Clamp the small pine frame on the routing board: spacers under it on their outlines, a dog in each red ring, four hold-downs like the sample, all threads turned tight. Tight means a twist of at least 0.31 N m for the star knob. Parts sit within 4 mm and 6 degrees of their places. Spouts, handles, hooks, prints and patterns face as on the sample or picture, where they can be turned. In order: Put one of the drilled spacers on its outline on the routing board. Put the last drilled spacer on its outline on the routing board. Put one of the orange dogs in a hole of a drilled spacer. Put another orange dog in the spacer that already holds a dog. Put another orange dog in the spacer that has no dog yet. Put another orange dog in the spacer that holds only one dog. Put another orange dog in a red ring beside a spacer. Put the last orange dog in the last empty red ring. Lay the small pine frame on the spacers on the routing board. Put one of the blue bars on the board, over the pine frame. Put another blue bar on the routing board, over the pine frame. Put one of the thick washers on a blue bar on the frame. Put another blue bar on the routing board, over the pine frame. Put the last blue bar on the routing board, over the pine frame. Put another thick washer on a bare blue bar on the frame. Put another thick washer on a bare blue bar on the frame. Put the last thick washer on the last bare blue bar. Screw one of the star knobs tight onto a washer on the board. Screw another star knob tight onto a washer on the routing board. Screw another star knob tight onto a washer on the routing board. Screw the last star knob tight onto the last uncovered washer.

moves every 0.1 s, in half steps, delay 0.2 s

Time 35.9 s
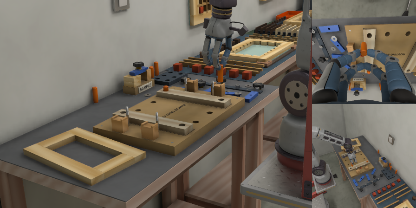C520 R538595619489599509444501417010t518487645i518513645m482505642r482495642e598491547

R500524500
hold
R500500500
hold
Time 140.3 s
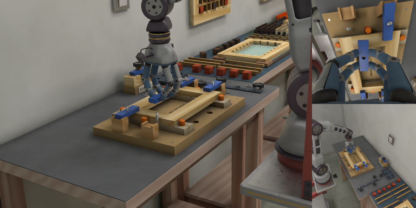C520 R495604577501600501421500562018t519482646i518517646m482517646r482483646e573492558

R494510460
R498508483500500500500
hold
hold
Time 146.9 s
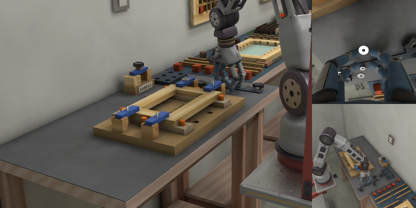C520 R556628663510599507435501576026t519478646i518520646m482520646r482480646e576500595

Rt500498502i500505502m500504502r500495502
Rt500499501i500500501m500500501r500500501
R500500500t500503501i500497501m500497501r500503501
R500502500t500505500r500505500
Rt500505500i500495500m500495500r500506500
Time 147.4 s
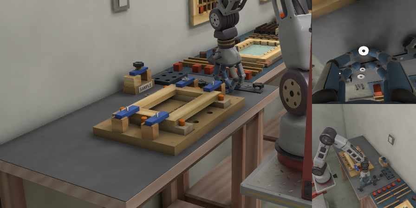C520 R556628663510599507435501576022t519481647i518518647m482518647r482483647e576501595

Rt500505500i500495500m500495500r500505500
Rt500503500i500498500m500498500r500501500
Rt500506498i500491497m500491497r500509497
Rt500510495i500485493m500486493r500515493
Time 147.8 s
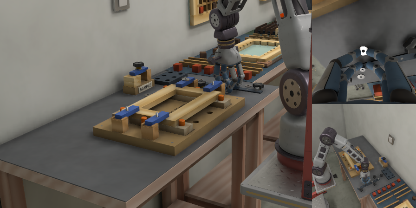C520 R556628663510599507435501576011t519486647i518513647m482513647r482488647e576501595

Rt500512495i500482492m500485493r500516493
Rr500512494
R500498500t500512495
R498490499
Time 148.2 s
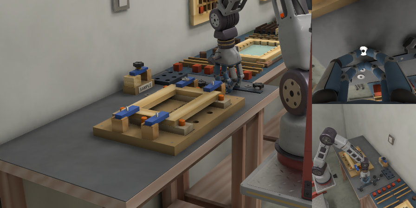C520 R556628663510599507435501576009t518487647i518513647m482506644r482495644e576501595

R495478497
R482460488
R468444476
R454430459
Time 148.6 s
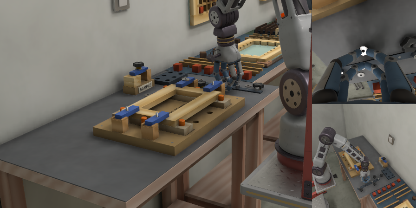C520 R555625662510599507435501576009t518487647i518513647m482506644r482495644e576500594

R448428445
R453436423
R464450406t500514493i500480490m500487493r500513493
R477464399t500516493i500477489m500484492r500516492
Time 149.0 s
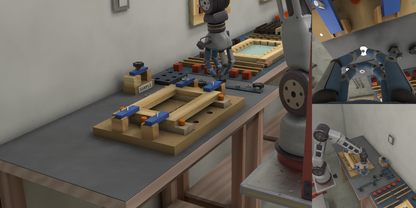C520 R545611653510599508435500576009t518487647i518513647m482506644r482495644e577496582

R485478406t500516492i500476488m500483491r500517491
R490494429
R494504456
R497506480
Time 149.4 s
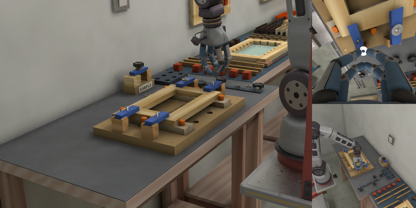C520 R541604635510599508435500576009t518487647i518513647m482506644r482495644e583492566

hold
R500500500
hold
hold
R497502501
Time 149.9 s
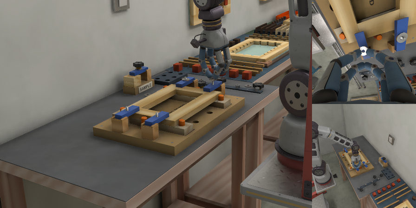C520 R540605629510599508435501576009t518488647i518513647m482506644r482495644e585491563

R497504501
R497508501
R500510500
R500512500
R500512500
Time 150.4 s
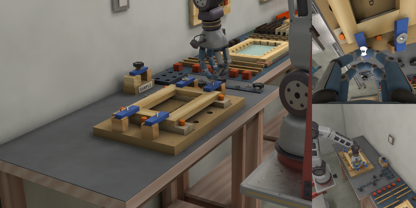C520 R540606629510599508435501576009t518488647i518513647m482506644r482495644e584491564

R500514500
R500512500
hold
hold
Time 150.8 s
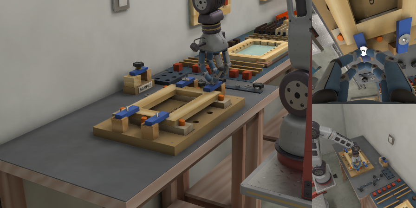C520 R540608629510599507435501576009t518488647i518513647m482506644r482495644e583492565

hold
Rm500484492r500516491
Rt501511495i500483492m500491496r500509495
Rt500500498i500497497m500504500r500495500
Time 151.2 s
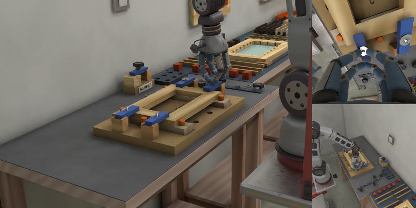C520 R540609629510599507435501576009t518487647i518513647m482506644r482495644e583492565

Rt500493500i500506499m500513502r500486502
Rt500493500i500508500m500513502r500486502
R500496500t500493501i500509501m500510502r500489502
R500484500t500497500i500504501
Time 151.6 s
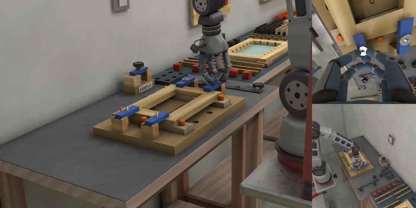C520 R540609629510599508435501576011t518485646i518513645m482510644r482491645e583492565

R496470503500502500500
R477460517500508500500t500501500
R452462535500516500500
R430480551500528500500
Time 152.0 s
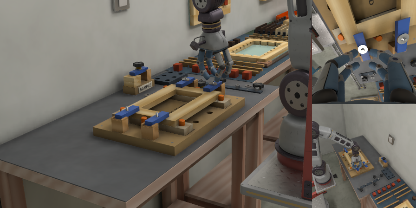C520 R540606629510599508435501576025t518479646i518520647m482520646r482480646e584491564

R416500559500538500500
R410514563499542502500
R410518563499542502500
R409524560500542500500
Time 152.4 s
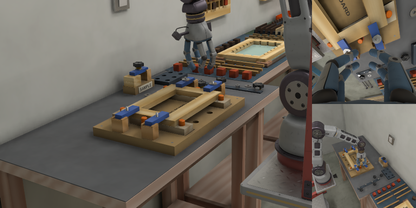C520 R526601639511599506451501587024t518480646i518520647m482520646r482480646e575494573

R409534555502542501500
R412544550502542501500
R416552543500542500500
R421556537500534500500
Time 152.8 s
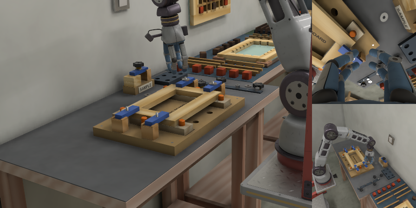C520 R507606651512599502480501598024t518480646i518520647m482520646r482480646e558503589

R432554529502526501500
R453546520502514501500
R471534512
R488518505
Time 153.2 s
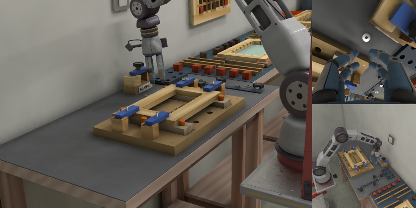C520 R491617659513599499505501600024t518480646i518520647m482520646r482480646e544515601

R497506501500500500500
hold
hold
R500512500
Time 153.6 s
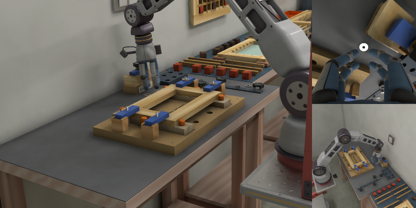C520 R487622661513599499507500600024t518480646i518520647m482520646r482480646e540519603

R501522498
R501530498
R502526501
R500518500
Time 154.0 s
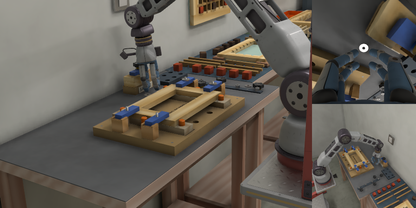C520 R487624661513599499507501600024t518480646i518520647m482520646r482480646e540520603

hold
R500500500
hold
hold
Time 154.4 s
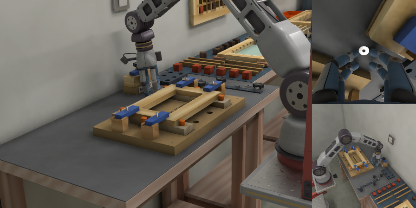C520 R487628661513599499507501600024t518480646i518520647m482520646r482480646e539521604

hold
R500502500t500503500i500496500m500497500r500503500
Rt500505500i500495500m500496500r500505500
Ri500495500m500496500
Rt500505500i500495500m500496500r500505500
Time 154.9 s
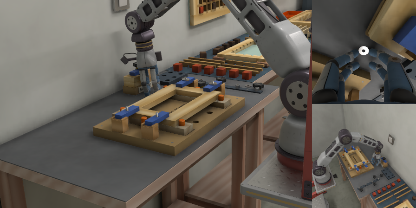C520 R487628661513599499507500600021t518482646i518519647m482519646r482481646e539521604

Rt500505500i500495500m500496500r500505500
Rt500505500i500495500m500496500r500505500
Rt500501500m500496500r500504500
Rt500504498i500494497m500496498r500504498
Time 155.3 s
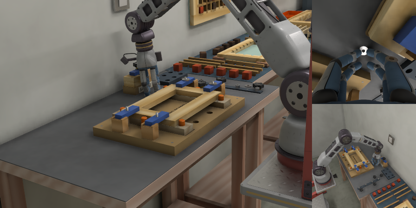C520 R487628661513599499507500600010t518488647i518513647m482514646r482487647e539521604

Rt500510495i500485493m500488494r500512494
R500500500t500516492i500478488m500482490r500519490
R500490500t500517492i500476488m500484492
R499478497
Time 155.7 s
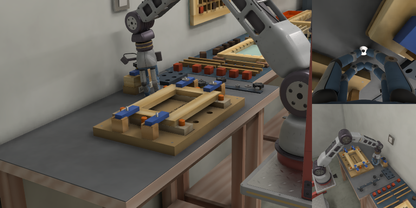C520 R487628661513599499507500600009t518487647i518513647m482507643r482494644e539521604

R498460483
R494450465
R490450433
R487462409
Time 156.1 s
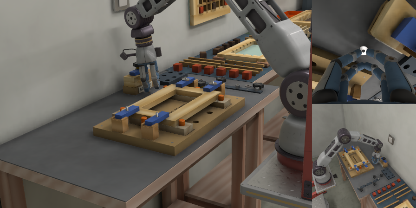C520 R487622659513599499507500600009t518488647i518513647m482506643r482495643e540519603

R485470392
R484478391
R484480389500500500500
R484480389
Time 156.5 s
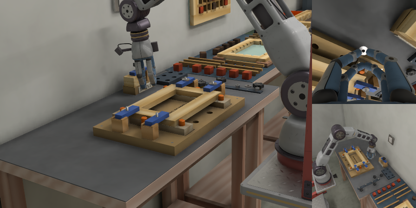C520 R484615639513599499507500600009t518488647i518513647m482506643r482495643e543511591

R484480389
R484482391
R484480389
R484480389
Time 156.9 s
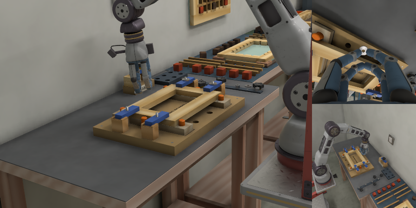C520 R481611619513599500507499600009t518488647i518513647m482506643r482495643e546505579

R486480390
R485480392
R485482397
R487486407
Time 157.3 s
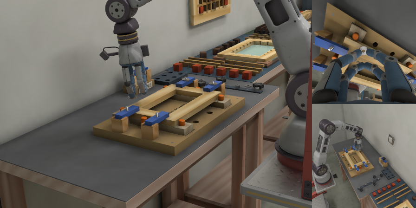C520 R478607596513599500507499600009t518488647i518513647m482506643r482495643e549501568

R490496431
R493504458
R496506482
hold
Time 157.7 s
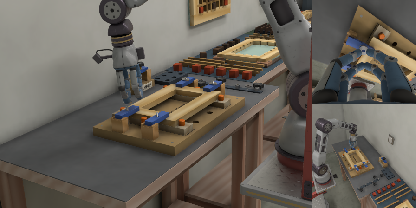C520 R475604576513599500507499600009t518488647i518513647m482506643r482495643e550500561

hold
hold
R501502503
R501504503
R501508503
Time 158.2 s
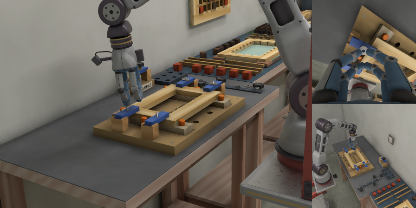C520 R475605575513599499507500600009t518488647i518513647m482506643r482495643e550500560

R500510500
R500512500
R500512500
R500512500
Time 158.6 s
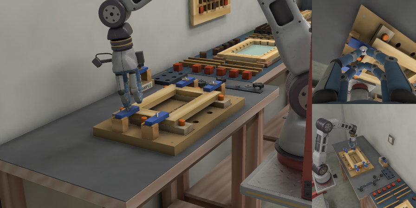C520 R475607575513599499507500600009t518488647i518513647m482506643r482495643e549500561

R500512500
hold
hold
hold
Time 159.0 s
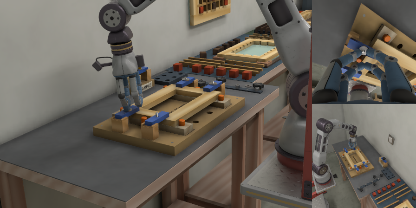C520 R475609575513599499507500600009t518488647i518513647m482506643r482495643e548501561

Rt501514493i500479489m500488494r500512494
R500498500t501506497i500490495m500498499r500501499
Rt500496499i500502498m500510502r500489502
Rt500493500i500507500m500514503r500485503
Rt500492500i500509501m500512503
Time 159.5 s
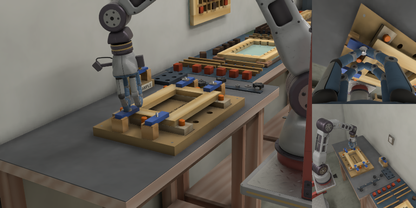C520 R475609575513599499507500600009t518487647i518513647m482506643r482495644e548501561

R500498500t500495501i500506501
R500484500t500499500
R503470504
R519458524500496500500
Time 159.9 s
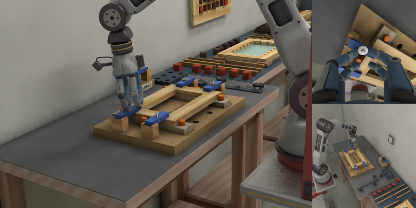C520 R475609575513599499507500600024t518479647i518520647m482519646r482481646e548501561

R535458548500492500500
R552470573499484502500
R561488585499476502500
R565500590499468502500
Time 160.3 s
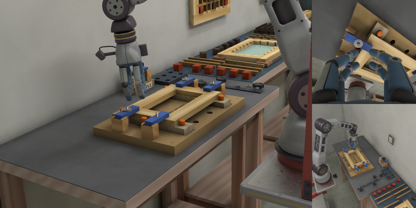C520 R479601580513599500504500600024t518480646i518520646m482520646r482480646e554498562

R565504590499462502500
R565506590501460503500
R567504591502462501500
R565504590502462501500
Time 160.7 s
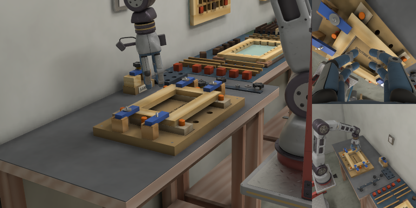C520 R492600598511599501483501598024t518480646i518520646m482520646r482480646e563495565

R565504590500460500500
R567506591502460501500
R568508589502460501500
R573508584502460501500
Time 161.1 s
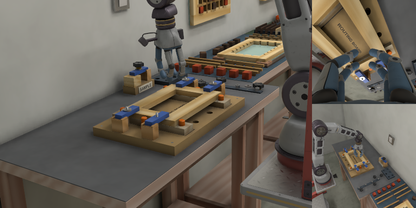C520 R506601617509600503456501590024t518480646i518520646m482520646r482480646e570494569

R575512581503462499500
R579514577503462499500
R581516573503460499500
R584518572503460499500
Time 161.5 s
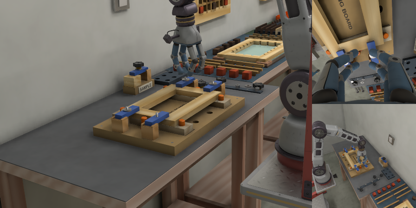C520 R521603635506600506432500574024t518480646i518520646m482520646r482480646e574494573

R585520571501460498500
R586520569501460498500
R587520567504462497500
R587520567504462497500
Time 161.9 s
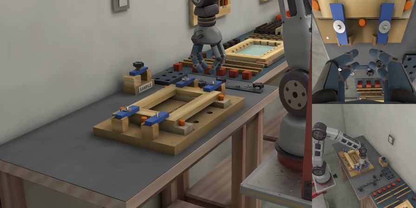C520 R538607650504600508414500551024t518480646i518520646m482520646r482480646e578494577

R587520567504462497500
R586522569504464497500
R584522568504468497500
R578530562503478499500
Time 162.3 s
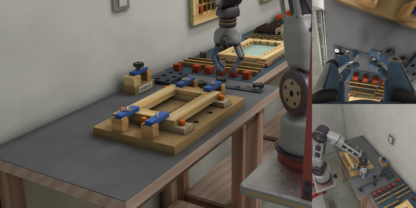C520 R554610663503600509404500529024t518480646i518520646m482520646r482480646e581496585

R567536552503486499500
R541540533
R516536513501498498500
R502522501
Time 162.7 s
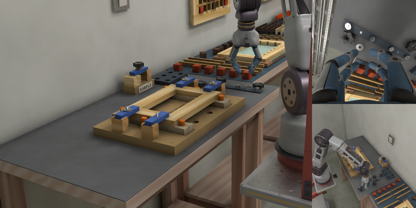C520 R573617678501599511400500509024t518480646i518520646m482520646r482480646e585499595

hold
hold
R500500500
R500502500
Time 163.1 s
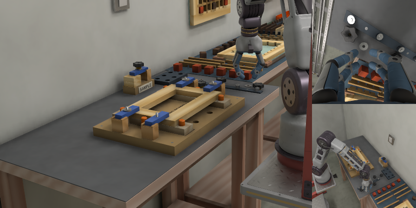C520 R575622679501599512400500508024t518480646i518520646m482520646r482480646e586501599

R500512500
R501524498
R501530498
R501526498
R500516500
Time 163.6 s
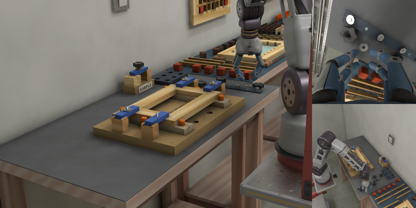C520 R575625679501599512400500508024t518480646i518520646m482520646r482480646e585502600

hold
hold
hold
Rt500503500i500497500m500497500r500503500
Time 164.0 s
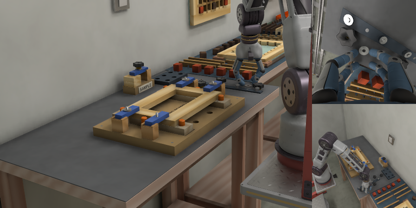C520 R575628679501599512400500508024t518480646i518520646m482520646r482480646e585503602

R498502499t500505500i500495500m500495500r500505500
hold
Rt500505500i500495500m500495500r500505500
Rt500505500i500495500m500495500r500505500
Ri500495500m500495500r500505500
Rt500502499i500496498m500496498r500504498
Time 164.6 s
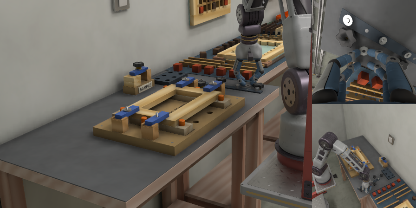C520 R574628679501599512400500508014t518485646i518515647m482515646r482485647e585503602

Rt500508497i500487495m500488495r500512495
Rt500514493i500479490m500482491r500518491
R500498500t500516492i500477488m500482491r500518491
R500490500
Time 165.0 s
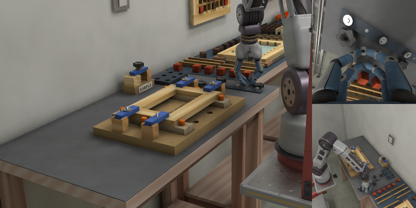C520 R574628679501599512400500508009t518487647i518513647m482508645r482492645e585503602

R500476500m500485492r500515492
R496452498
R490432490
R468430467
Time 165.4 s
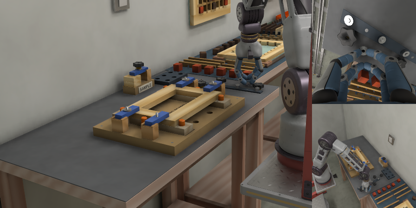C520 R574626679501599512400500508009t519488646i518513647m482505644r482494644e585502601

R446440444
R431458429
R426474422
R423482420
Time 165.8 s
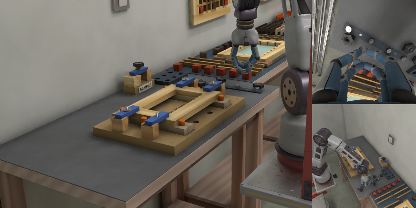C520 R568613673501599512400501508009t519488646i518513647m482505644r482494644e585497589

R423484420
R423486420
R423486420
R423484420
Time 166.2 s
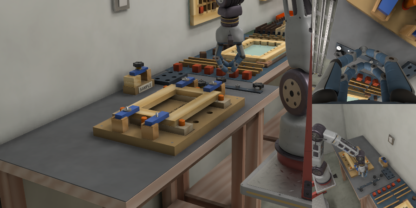C520 R552608656502599512400501508009t519488646i518513647m482505644r482494644e583493576

R424484418
R427486416
R429490412
R433494409
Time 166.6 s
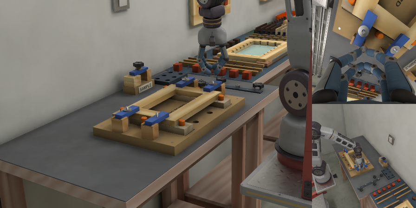C520 R538605641502599513400501508009t519488646i518513647m482505644r482494644e583492567

R436496409
R442496405497498501500
R446498403
R447502401
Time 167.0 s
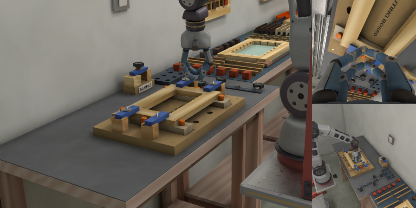C520 R522603620502599513400501508009t519488646i518513647m482505644r482494644e583491561

R447502401
R447502401
R447500401
R445502400
